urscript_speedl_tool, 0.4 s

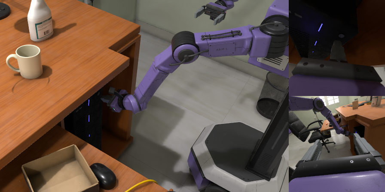R 367 674 1372, -60 7 -80, -80 4 60, 94. L -84 971 1066, -69 47 56, 47 -31 83, 0. Camera 1535, 7 66 75, 99 -10 0

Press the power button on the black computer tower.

speedl(in_tool([0.000, 0.000, 0.000, 0.00, 0.00, 0.00]), a=5) # right
rq_move(0) # right
speedl(in_tool([0.000, 0.007, 0.015, 0.00, 0.00, 0.00]), a=5) # left
rq_move(254) # left
